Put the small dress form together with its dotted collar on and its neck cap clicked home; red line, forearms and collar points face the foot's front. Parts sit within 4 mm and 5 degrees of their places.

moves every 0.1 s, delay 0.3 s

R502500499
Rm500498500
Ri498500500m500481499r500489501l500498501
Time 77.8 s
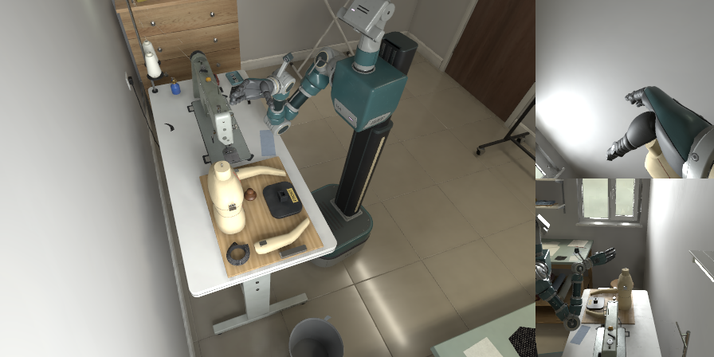C551 R489663456500494400405468502096t515488623i521606624m504606625r487607622l472604602e511752535

Ri496500500m500456485r500458494l502476507
Ri495500500m502445462r502437467l506446496
Rm502460457r503450448l507439468
Ri498500500m502483470r502478457l505462455
R501499500m501496487l501489465
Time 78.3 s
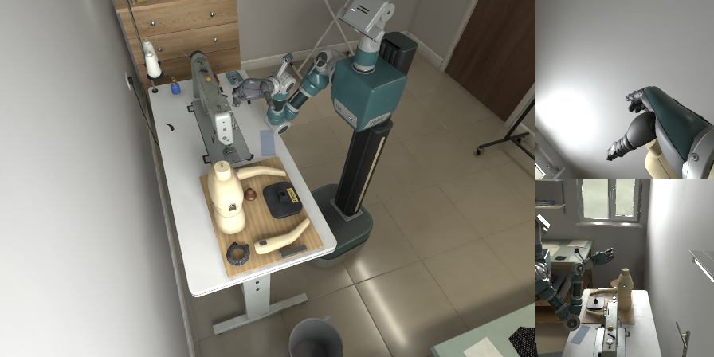C551 R489663456500494400405468502085t515488623i518605624m504571617r487576620l473588608e511752534

Rm500499494l500501487
Rm500500495r500500498l501500496
R502501498501500500500r500500498l501500498
R499506492504500499500r500500498e493495504
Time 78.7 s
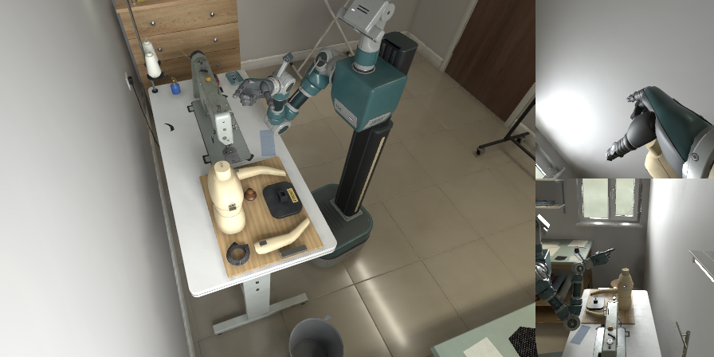C551 R489663456500494400405468502072t515488623i515605624m506544578r490540570l478538564e511752534

R494514484510499497500r500500498e484488507
R487525477517500495500l500501499e474480511
R480537475524502493500e467471516
R469546480530506491500r500501499l500501499e462462521
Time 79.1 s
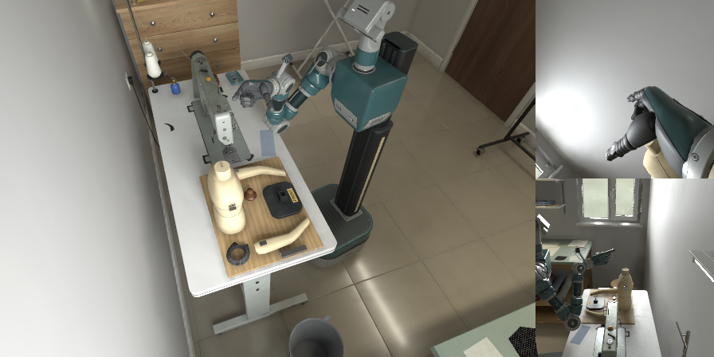C551 R488665454500498400405470500072t515488623i515606624m506544574r490539568l479538561e510751535

R457552492534512490500e460454525
R445554511536518489500e462449529
R436550532535525489500e467446532
R432540553533530490500e474445534
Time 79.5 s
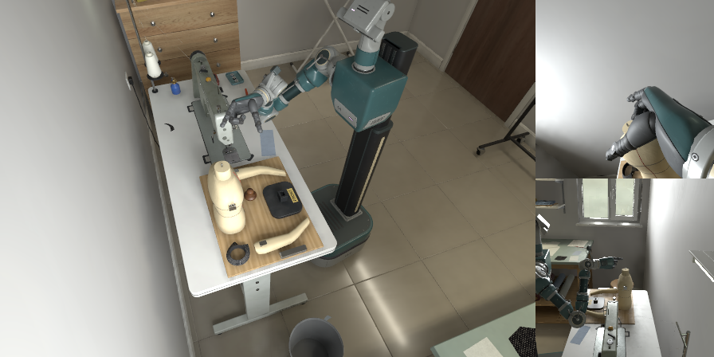C551 R477683445497534406402482497072t515488623i515606624m506544574r490540567l479539560e497740541

R436528568529532491500e482448533
R445516575524532492500e489455531
R457507572519529493500e494463527
R470501560514524495500e497470520
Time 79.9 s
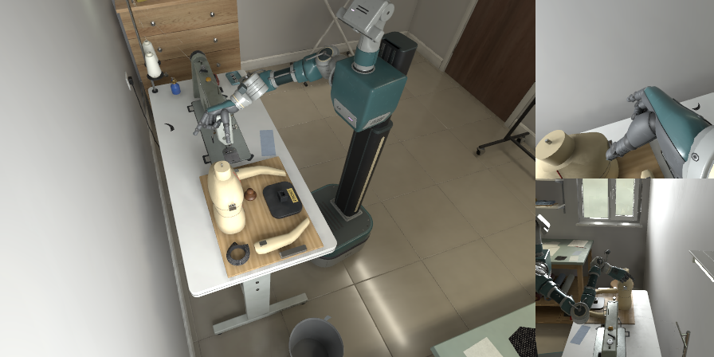C551 R449704463476575439404492528072t515488623i515606624m506544574r490540566l479539560e484718554

R483499542509517497500e499480513
R493499521504509498500
R499499506502503499500
hold
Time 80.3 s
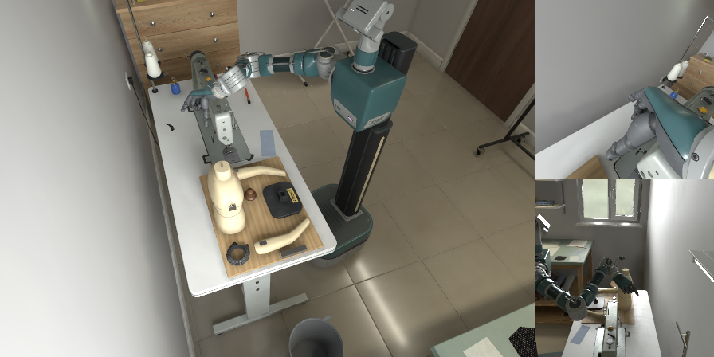C551 R431708493465589471421489561072t515488623i515606624m506544574r490540566l479539560e481702566

hold
hold
hold
hold
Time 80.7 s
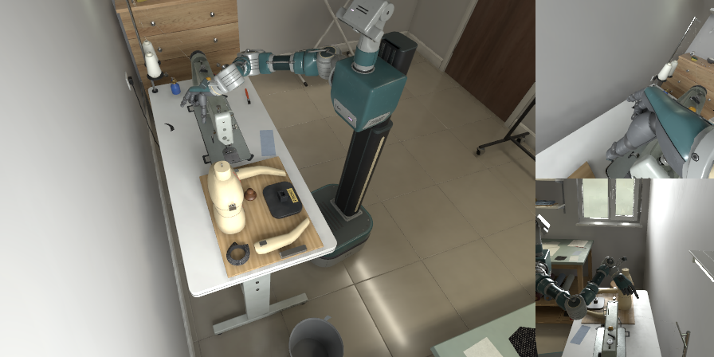C551 R430708496465590475424489564072t515488623i515606624m506544574r490540566l479539560e481699567

R503499499
hold
R503499499
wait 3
R501496499e501497501
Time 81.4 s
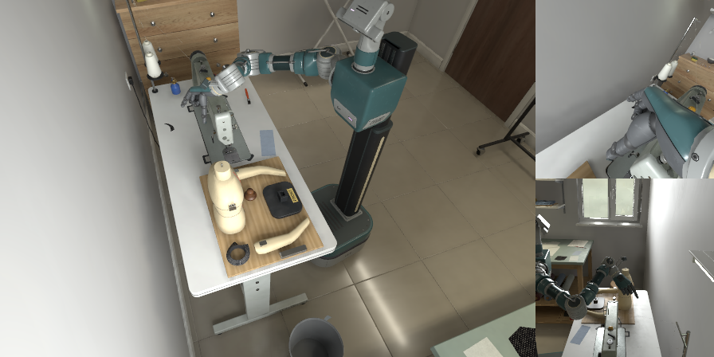C551 R430708496465590475424488564072t515488623i515606624m506544574r490540566l479539560e481699567

R501489499e501491502
R502481500e500482502
R502476500e500479501
R502472500e500477500
R501474499e500477500
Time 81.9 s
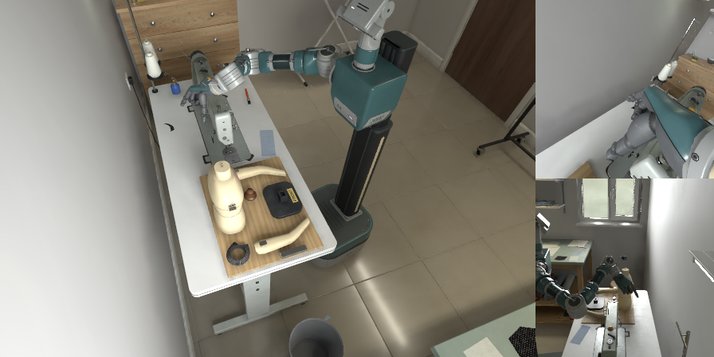C551 R430706496465590475424489564072t515488623i515606624m506544574r490540566l479539560e481697567

R501476499e500477501
R501478500e500479501
R502481500e501482502
R502480500e501481502
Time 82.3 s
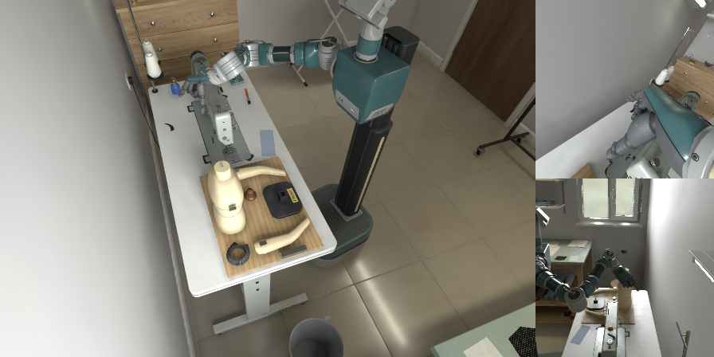C551 R430695496465590475424488564072t515488623i515606624m506544574r490540566l479539560e480688567

R502477499e501478501
R502477499e500478502
R502483499e501482502
R501490500e502488503
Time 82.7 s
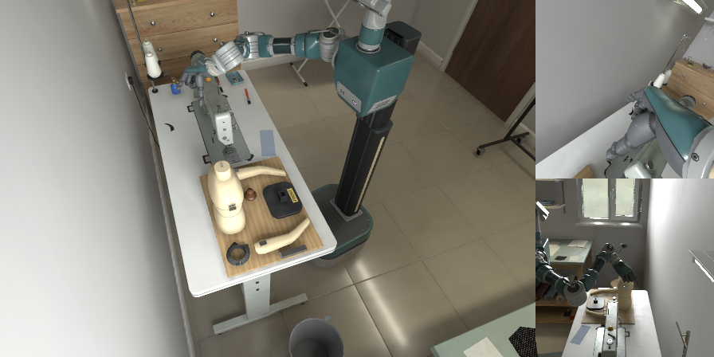C551 R430686496465590475424489564072t515488623i515606624m506544574r490540566l479539560e480679567

hold
hold
hold
hold
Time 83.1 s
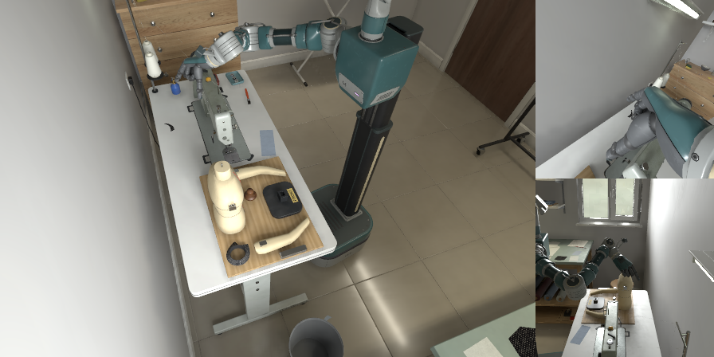C551 R430679496465590475424489564072t515488623i515606624m506544574r490540566l479539560e481671567

hold
B500501502
B501505508
R502499499 B503511517
B504517527
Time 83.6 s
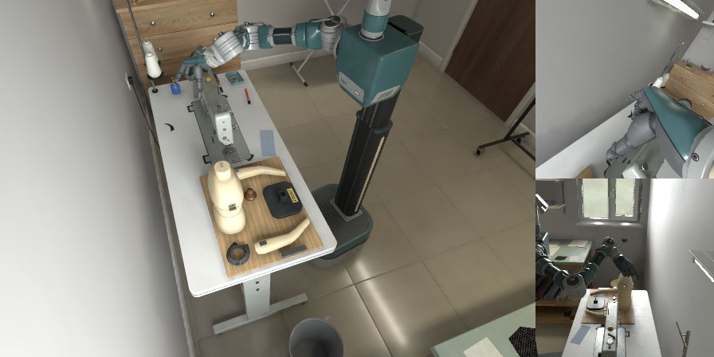C551 R430679496465590475424489564072t515488623i515606624m506544574r490540566l479539560e481671567

B505522536
B506528544
B507533551
B507537558
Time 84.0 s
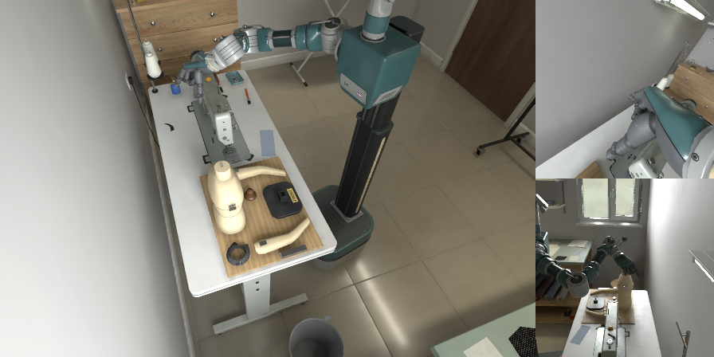C551 R432679486466590473421489561072t515488623i515606624m506544574r490540566l479539560e480671558

B507540565
B508544571
B509548575
B509550579
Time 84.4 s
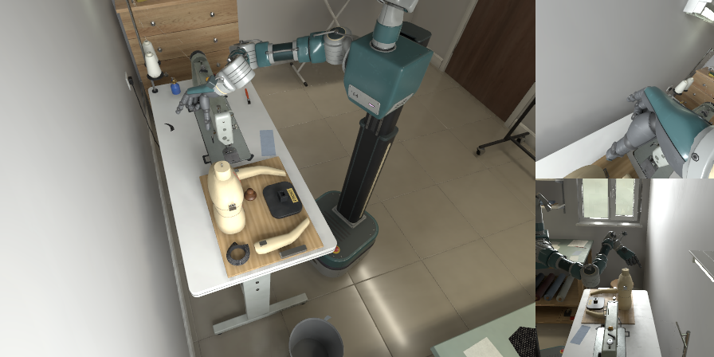C551 R443679449471590469413489549072t515488623i515606624m506544574r490540566l479539560e479671528

B509552582
B509553584
B509553584
B509553584
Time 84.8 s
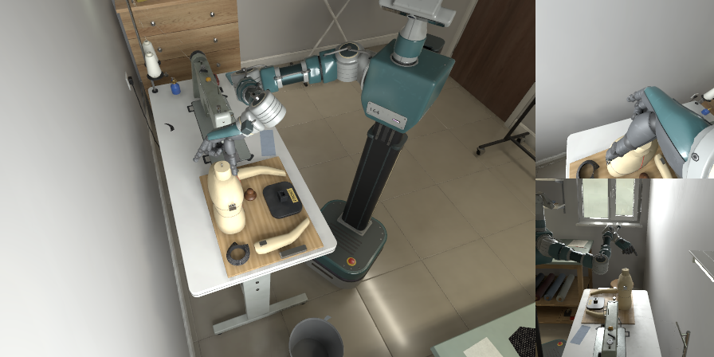C551 R468679399478590463405489529072t515488623i515606624m506544574r490540566l479539560e486671484

B509552584
B509551582
B508549578
B508547574
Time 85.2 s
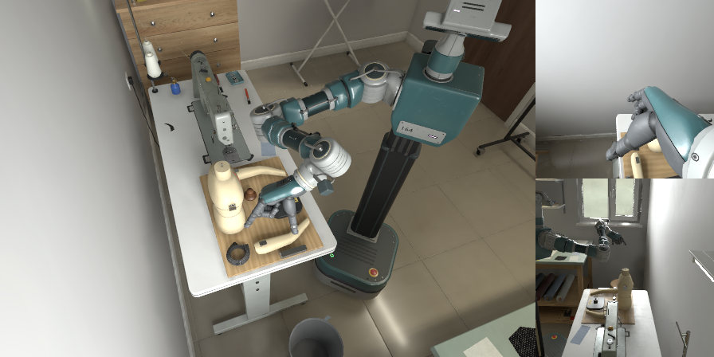C551 R509679351488590459401489504072t515488623i515606624m506544574r490540566l479539560e505671438

B508544569
B508540563
B507535556
B506530549
